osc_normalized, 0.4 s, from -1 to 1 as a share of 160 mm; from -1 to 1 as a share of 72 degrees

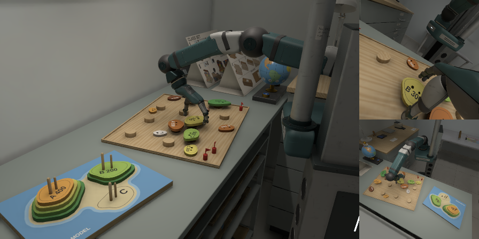R 246 516 45, 12 -7 -99, -47 -88 1, 91, tips 15 -6 124, 21 100 125, 4 100 125. Base. Camera -888 308 541, 89 21 -40, 25 -97 3

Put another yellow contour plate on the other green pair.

[0.001, -0.002, -0.039, 0.000, 0.000, 0.000, -0.91, 0.000, 0.000, 0.000, 0.000, 0.000, 0.000, 0.000, 0.000, 0.000, 0.000, 0.000, 0.000]
